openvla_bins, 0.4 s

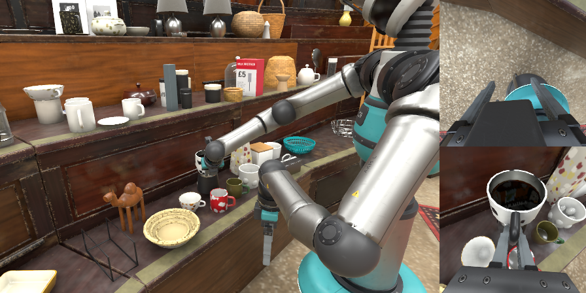R -42 112 1103, -12 42 90, 98 -7 17, 14. L 133 279 732, 1 94 35, 25 -34 90, 80. Camera 631, -1 -94 -35

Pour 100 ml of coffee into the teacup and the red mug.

129 104 114 129 120 122 0 128 128 128 128 128 128 255
